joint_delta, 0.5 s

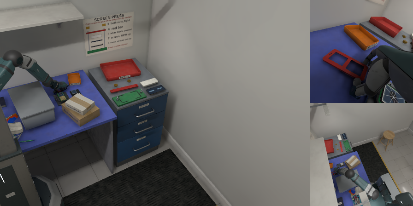R joints 57 56 94 -11 30, 441 -523 -2, 32 6 -95, 16 -99 -1, 27, tips 17 18 107, 16 76 108, 6 45 63. Torso joints 603. Base. Camera -1228 -138 1343, 59 -47 -66, -55 -83 9

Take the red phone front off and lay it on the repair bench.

R500501498501500507t499495503i499505503m500500500 B500500500
